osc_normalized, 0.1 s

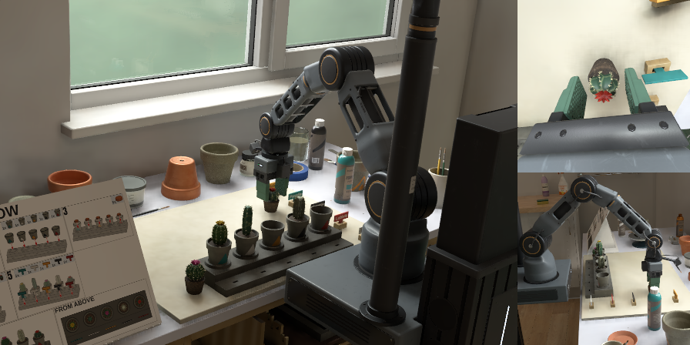R 545 -92 64, -1 0 -100, 2 -100 0, 54. Base. Camera -858 1238 846, 69 -63 -35, -65 -75 7

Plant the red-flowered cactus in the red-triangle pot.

[0.000, 0.000, 0.000, 0.000, 0.000, 0.000, -0.16, 0.000, 0.000, 0.000]
